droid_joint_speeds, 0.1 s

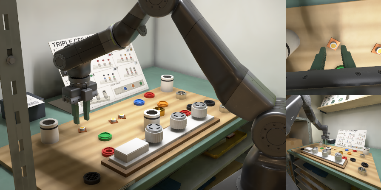R joints -24 53 63 0 64 18, 653 187 61, 0 0 -100, 9 -100 0, 32. Torso joints 469. Base. Camera -293 792 574, 68 -64 -36, -68 -73 1

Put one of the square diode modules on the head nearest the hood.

[0.00, 0.04, 0.02, 0.00, -0.07, 0.00, 0.71, -0.001, 0.000, 0.000, 0.00]
